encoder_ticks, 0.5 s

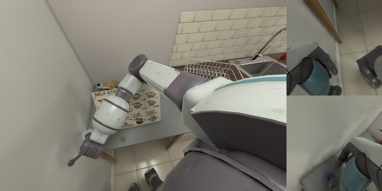R joints 82 14 -121 117 19 -83 127, 446 130 819, 3 12 -99, 100 -1 3, 16, tips 24 33 133, 26 83 135, 9 54 92. L joints -37 18 -9 114 2 -55 19, 80 221 562, -45 -1 -89, -89 0 45, 30, tips 21 -33 153, 30 -83 154, 6 -83 155. Torso joints 557. Base. Head -36 51. Camera 105 -45 1532, 51 -37 -78, -59 -81 0
2987,2206,667,3376,2267,1106,3492,16,24,33,133,26,83,135,9,54,92,1626,2250,1943,3344,2075,1419,2264,30,21,-33,153,30,-83,154,6,-83,155,557,0,0,2048,1638,2629

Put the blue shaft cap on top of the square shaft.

2970,2198,658,3349,2251,1123,3492,13,24,34,133,25,81,135,9,54,93,1626,2250,1943,3344,2075,1420,2263,30,21,-33,153,30,-84,155,6,-83,155,558,0,0,2048,1639,2629
